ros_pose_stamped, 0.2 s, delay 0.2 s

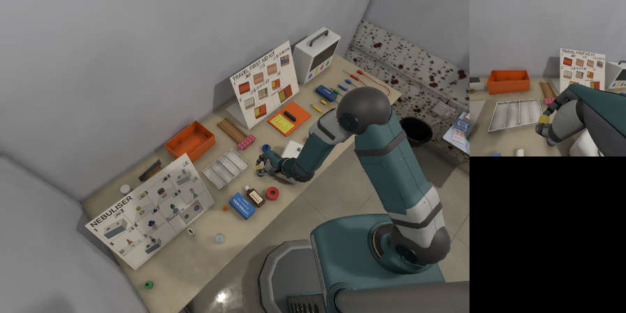R 434 305 983, -1 50 -87, 100 3 0, 7, tips 16 32 124, 15 63 125, 7 45 63. Base. Camera -32 446 1904, 50 -4 -87, -8 -100 1
pose: {position: {x: 0.4342, y: 0.3046, z: 0.9832}, orientation: {x: -0.673, y: -0.693, z: -0.182, w: 0.184}}
gripper: {position: 0.0069}
thumb: {thumb_x: 0.0159, thumb_y: 0.0321, thumb_z: 0.1244}
index: {index_x: 0.0154, index_y: 0.0632, index_z: 0.1252}
middle: {middle_x: 0.0066, middle_y: 0.0447, middle_z: 0.0627}
base: {forward: 0.0000, left: 0.0000, turn_left: 0.000}

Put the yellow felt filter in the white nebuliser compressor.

pose: {position: {x: 0.4627, y: 0.2112, z: 0.9634}, orientation: {x: -0.741, y: -0.619, z: -0.200, w: 0.166}}
gripper: {position: 0.0000}
thumb: {thumb_x: 0.0167, thumb_y: 0.0432, thumb_z: 0.1213}
index: {index_x: 0.0170, index_y: 0.0528, index_z: 0.1221}
middle: {middle_x: 0.0065, middle_y: 0.0443, middle_z: 0.0634}
